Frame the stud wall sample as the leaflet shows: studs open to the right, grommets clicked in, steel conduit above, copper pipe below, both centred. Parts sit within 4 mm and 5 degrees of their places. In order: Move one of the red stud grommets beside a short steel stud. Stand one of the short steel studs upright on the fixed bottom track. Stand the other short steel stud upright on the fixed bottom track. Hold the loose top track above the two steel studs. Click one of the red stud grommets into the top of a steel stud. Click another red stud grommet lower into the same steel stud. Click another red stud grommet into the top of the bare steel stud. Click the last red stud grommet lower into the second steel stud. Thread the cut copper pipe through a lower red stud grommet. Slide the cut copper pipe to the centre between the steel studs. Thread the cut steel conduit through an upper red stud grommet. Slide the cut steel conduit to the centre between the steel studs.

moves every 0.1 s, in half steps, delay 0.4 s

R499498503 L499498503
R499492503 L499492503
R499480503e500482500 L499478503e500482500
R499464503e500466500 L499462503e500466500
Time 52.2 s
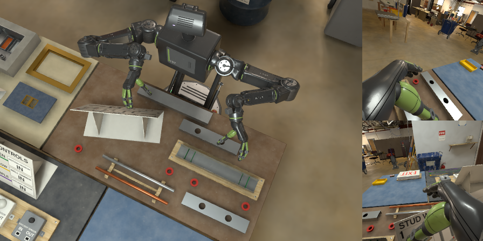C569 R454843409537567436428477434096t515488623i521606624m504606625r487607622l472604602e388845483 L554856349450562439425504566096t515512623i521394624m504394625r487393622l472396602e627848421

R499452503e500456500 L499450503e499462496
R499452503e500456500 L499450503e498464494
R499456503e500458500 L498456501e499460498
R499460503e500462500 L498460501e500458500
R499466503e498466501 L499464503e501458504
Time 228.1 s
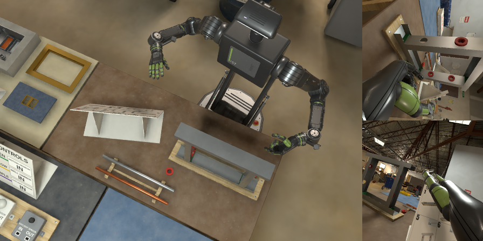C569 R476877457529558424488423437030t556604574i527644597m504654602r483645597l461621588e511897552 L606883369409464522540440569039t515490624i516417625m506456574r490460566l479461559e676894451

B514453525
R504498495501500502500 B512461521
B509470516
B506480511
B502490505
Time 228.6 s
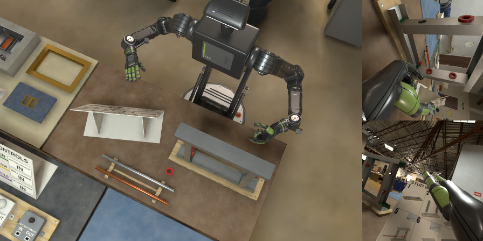C569 R447877454538558428495423436030t556604574i527644597m504654602r483645597l461621588e472897552 L587883382407464511532440574039t515490624i516417625m506456574r490460566l479461559e648894471

hold
hold
hold
hold
hold
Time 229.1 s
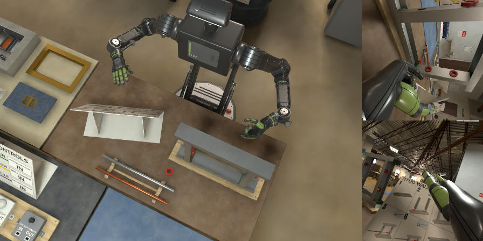C569 R436878451541558430498423436030t556604574i527644597m504654602r483645597l461621588e460897552 L579883386407464507528440575039t515490624i516417625m506456574r490460566l479461559e638894476

hold
hold
hold
L490502498498500496500
L473504500498500492500
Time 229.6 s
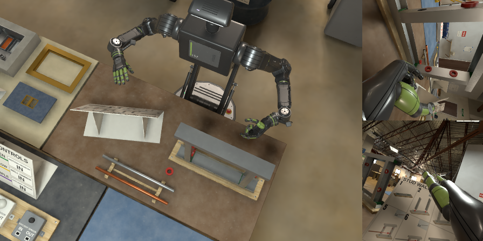C569 R437877451540558430499423436030t556604574i527644597m504654602r483645597l461621588e460897552 L580883386407464507529440575039t515490624i516417625m506456574r490460566l479461559e639894476

L450510498497498484500
L428516500493498477500
L411518499491498473500
L402520499491498469500
L400522500490498467500e521490438
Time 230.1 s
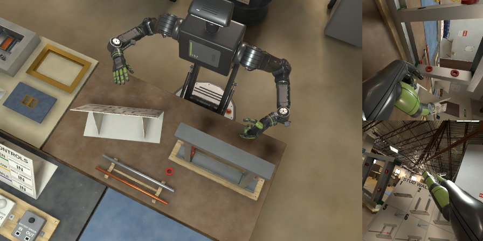C569 R437877452540558429499423436030t556604574i527644597m504654602r483645597l461621588e460897552 L577884386406467507527440576039t515490624i516417625m506456574r490460566l479461559e639894476

L402522501490498467500e494514434
L402520501489496468500e457544436
L401520498488496466500e423566440
L398520497489496465500
L398520497489494465500
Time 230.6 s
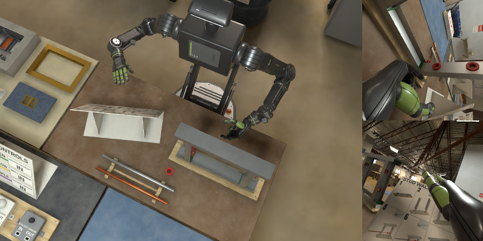C569 R437877452540558429499423436030t556604574i527644597m504654602r483645597l461621588e460897552 L553890387401493508511442581039t515490624i516417625m506456574r490460566l479461559e643892466

L400522496489496465500
L401522498489496465500
L399522498489496468500
L397520499489498468500
L396520498490498467500e394492430
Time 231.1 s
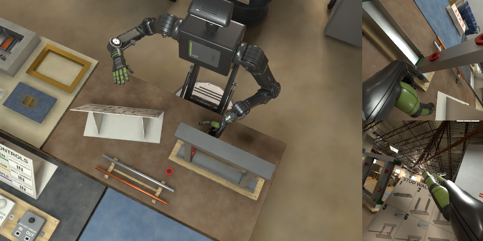C569 R437877451540558430499423436030t556604574i527644597m504654602r483645597l461621588e460897552 L521898387404527505491451587039t515490624i516417625m506456574r490460566l479461559e615910446

L401518493493496468500e414472406
L415518477494496470500e422458405
L428514462496494473500e421456425
L444510445499492476500e422460449
L455506431503490479500e425458461
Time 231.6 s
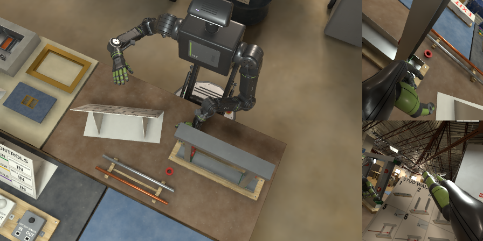C569 R437878451540558430498423436030t556604574i527644597m504654602r483645597l461621588e460897552 L495904388416554500477464591039t515490624i516417625m506456574r490460566l479461559e589913434

L467502416504488480500e434454461
L480500405505486482500e442450459
L493500408502486481500e452448461
L502500419500488478500
L515502435498492474500
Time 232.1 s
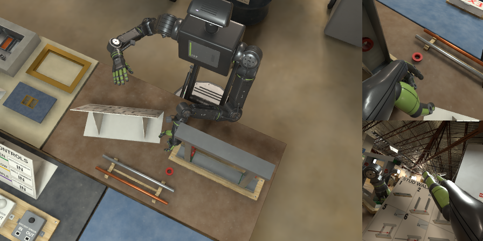C569 R437878451540558430498423436030t556604574i527644597m504654602r483645597l461621588e460897552 L476909375432573493464474590039t515490624i516417625m506456574r490460566l479461559e567901416

L524502450495494471500
L531502463492496470500
L531502472493498472500
L523502480495498480500
L514500488496500488500
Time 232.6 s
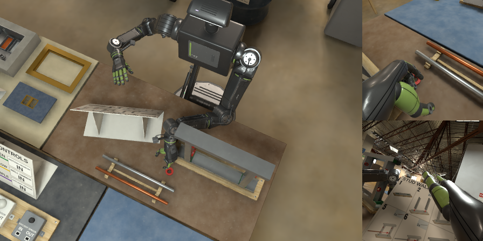C569 R437878451540558430498423436030t556604574i527644597m504654602r483645597l461621588e460897552 L474911352451586488449483585039t515490624i516417625m506456574r490460566l479461559e554888406

L507498496497500495500
L504498500
hold
hold
hold
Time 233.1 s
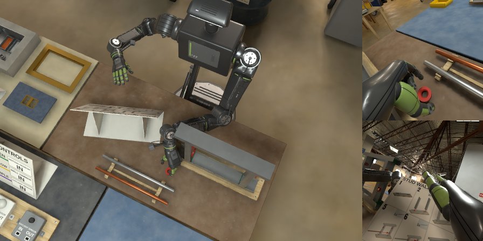C569 R437878451540558430498423436030t556604574i527644597m504654602r483645597l461621588e461897552 L481912344471594482446499584039t515490624i516417625m506456574r490460566l479461559e552883403

hold
L504498503
L506496504
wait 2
L505506502
L509516500502502499500
L513528498
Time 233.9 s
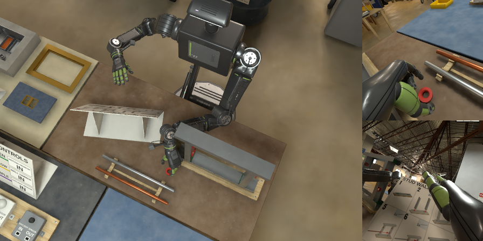C569 R437878451540558430498423436030t556604574i527644597m504654602r483645597l461621588e461897552 L482912345471594481446500584039t515490624i516417625m506456574r490460566l479461559e552883403

L514538497502502499500
L511536499
L507528501
L503518501
L503512501
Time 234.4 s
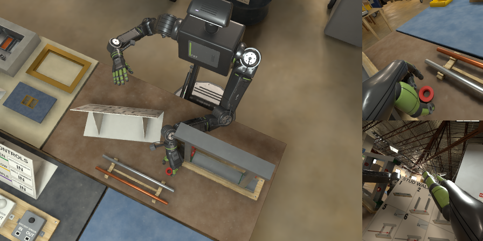C569 R437878451540558430498423436030t556604574i527644597m504654602r483645597l461621588e460897552 L483915345472594482446500584039t515490624i516417625m506456574r490460566l479461559e554884403

hold
hold
Lt500496500i500505500
hold
Lt500496500i500505500
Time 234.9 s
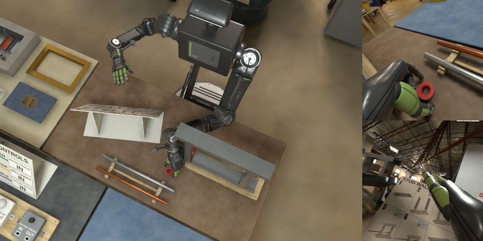C569 R437878451540558430498423436030t556604574i527644597m504654602r483645597l461621588e460897552 L485923344472595483447499585039t515490624i516417625m506456574r490460566l479461559e555887405

Lt500496500i500505500
Lt500496500i500505500
Lt500496500
Lt500496500i500504500
Lt500496500i499504500
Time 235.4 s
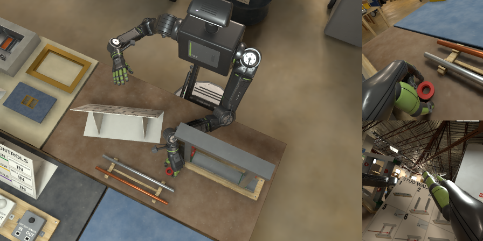C569 R437878451540558430498423436030t556604574i527644597m504654602r483645597l461621588e460897552 L485923344472595483447499585033t515487624i516422625m506456574r490460566l479461559e555887405

Lt500496500i500504500
Lt500499500i500501500
Lt500495499i501505499m500500499r500500499
Lt501491498i501509498m500500497r500500497l500500497
Lt501489498i501511498
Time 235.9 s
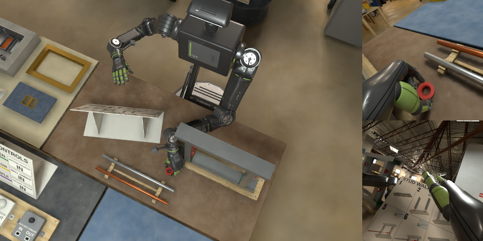C569 R437878451540558430498423436030t556604574i527644597m504654602r483645597l461621588e460897552 L485923344472594483447499585024t515481624i515428625m506456574r490460566l479461559e555887405

Lm500500497r500500497l501500497
Lt500489499i501511498m500500497r500500497l501499498
Lm500500497l501499498
Lt500489498m500500497r500500497l500500498
Lm500500497r500500497l500500498
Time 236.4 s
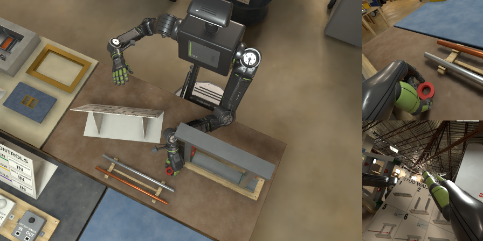C569 R437878451540558430498423436030t556604574i527644597m504654602r483645597l461621588e460897552 L485923344472594483447499585022t515480624i515429625m507456571r490460563l479461556e555887405

L503488501
L501472502t501489498m500500497r500499497l500499498
L495454504498504501500e500486487
L488442512498510501500m500500497l500499498
L476436523495520504500
L462440532495530509500m500499498r499499499l500499499
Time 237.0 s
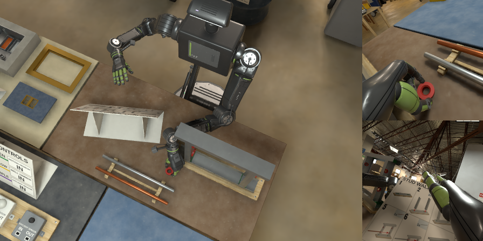C569 R437878451540558430498423436030t556604574i527644597m504654602r483645597l461621588e460897552 L485922344472594483447499585022t515480624i515429625m507456567r490460559l479460553e555887405

L463450543496530511500
L471458550500526513500
L489472559505520515500r500498499
L509486567510514520500e533530513
L528502580518506522500e545542520
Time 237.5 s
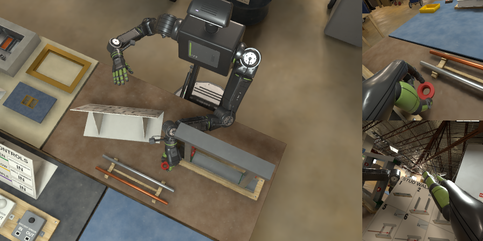C569 R437878451540558430498423436030t556604574i527644597m504654602r483645597l461621588e460897552 L477906350465593486462500593023t515480624i515429625m507456563r490459556l478458551e556885402

L542514586523500524500e559540516
L547520591526496525500e573530504
L550522593528496524500e579520501
L550524593527498523500e575530521
L548524592527498523500e566542543
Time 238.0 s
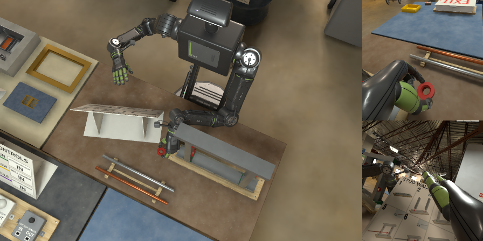C569 R437878451540558430498423436030t556604574i527644597m504654602r483645597l461621588e460897552 L476902367450586498476489596023t515480624i515429625m507455563r490457556l478458551e563891405

L543522583526496521500e559542551
L537518571522496518500e553534550
L527512549515498513500
L517508530509500509500
L508504512
